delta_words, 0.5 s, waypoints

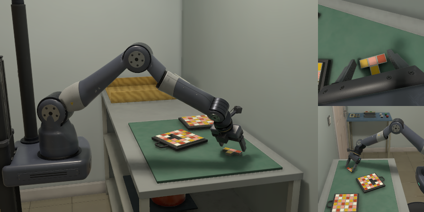R 289 546 1387, 36 80 48, 80 0 -60, 86. Base. Camera 588, 0 27 96, 100 1 0

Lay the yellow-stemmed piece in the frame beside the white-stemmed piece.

R down 6 B500500500
